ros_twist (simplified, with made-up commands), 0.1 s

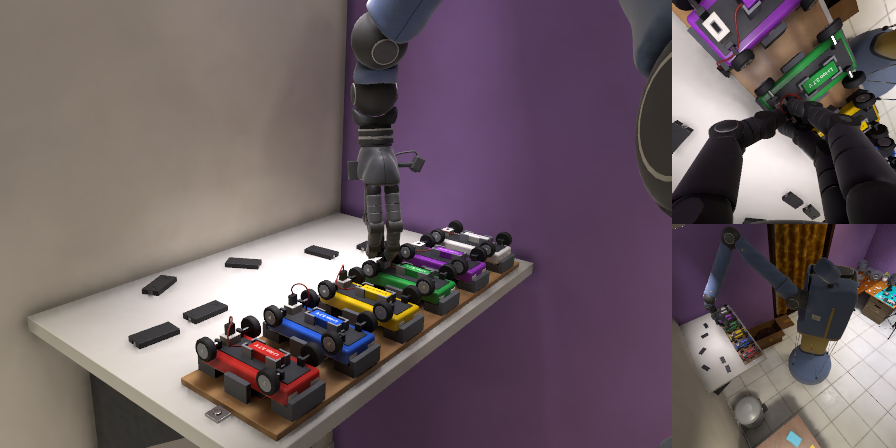R 244 -834 885, -7 14 -99, -14 98 15, 0, tips 0 -8 174, 15 12 178, -15 2 175. Base. Camera 356 109 1231, -4 -95 -31, -100 3 3

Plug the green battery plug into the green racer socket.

twist: {linear: {x: 0.006, y: 0.001, z: 0.000}, angular: {x: -0.03, y: -0.04, z: 0.01}}
gripper: {position: 0.011}
thumb: {thumb_x: 0.000, thumb_y: -0.040, thumb_z: 0.015}
index: {index_x: 0.000, index_y: 0.030, index_z: 0.010}
middle: {middle_x: 0.000, middle_y: 0.027, middle_z: 0.010}
cmd_vel: {linear: {x: 0.000, y: 0.000}, angular: {z: 0.00}}
